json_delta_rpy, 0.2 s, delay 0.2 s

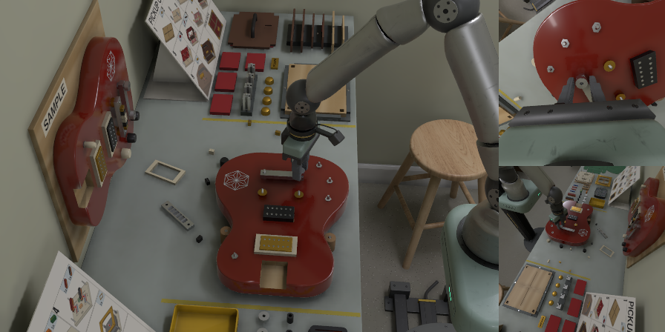R 465 -184 88, 0 0 -100, 37 93 0, 29. Base. Camera 458 931 1207, 8 -70 -70, -100 -10 -2

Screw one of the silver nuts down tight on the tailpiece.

{"arm": {"position": {"x": 0.6, "y": -0.2, "z": -0.3}, "grip": 0.00}}
